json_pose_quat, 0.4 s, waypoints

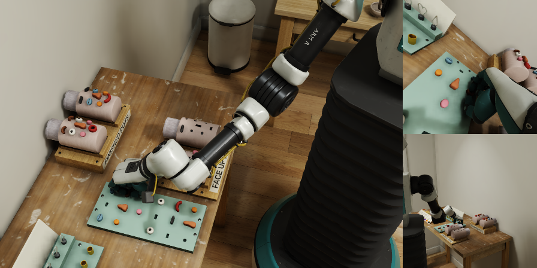R 533 -457 10, 2 -5 -100, 39 -92 5, 4, tips 18 33 106, 18 61 108, 6 43 74, -10 40 65, -22 39 59. Base. Camera 948 95 1107, -50 -38 -78, -61 79 1
{"arm": {"position": [0.533, -0.457, 0.010], "rotation": [0.025, 0.979, 0.201, 0.004], "gripper": 0.004, "thumb": [0.018, 0.033, 0.106], "index": [0.018, 0.061, 0.108], "middle": [0.006, 0.043, 0.074], "ring": [-0.010, 0.040, 0.065], "little": [-0.022, 0.039, 0.059]}, "base": [0.000, 0.000, 0.000]}

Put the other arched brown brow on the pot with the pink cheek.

{"arm": {"position": [0.534, -0.457, 0.009], "gripper": 0.000, "thumb": [0.017, 0.035, 0.106], "index": [0.018, 0.055, 0.108], "middle": [0.006, 0.044, 0.074]}}
